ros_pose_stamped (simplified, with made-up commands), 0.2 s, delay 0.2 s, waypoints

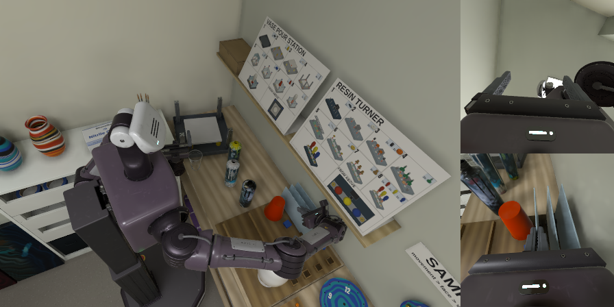R 645 -236 132, 7 78 -62, 99 -12 -4, 3. L 230 184 429, 0 0 100, -95 32 0, 110. Base. Camera 3 -467 1174, 39 49 -78, 84 -53 9
right_pose: {position: {x: 0.6445, y: -0.2357, z: 0.1319}, orientation: {x: -0.678, y: -0.591, z: -0.314, w: 0.304}}
right_gripper: {position: 0.0028}
left_pose: {position: {x: 0.2304, y: 0.1838, z: 0.4285}, orientation: {x: 0.000, y: -0.001, z: 0.582, w: 0.813}}
left_gripper: {position: 0.1100}
base: {forward: 0.0000, left: 0.0000, turn_left: 0.000}

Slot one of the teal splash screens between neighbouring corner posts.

right_pose: {position: {x: 0.6449, y: -0.2355, z: 0.1540}, orientation: {x: -0.674, y: -0.593, z: -0.316, w: 0.307}}
right_gripper: {position: 0.0000}
left_pose: {position: {x: 0.2303, y: 0.1845, z: 0.4285}, orientation: {x: 0.000, y: -0.001, z: 0.582, w: 0.813}}
base: {forward: -0.0001, left: 0.0000, turn_left: 0.000}
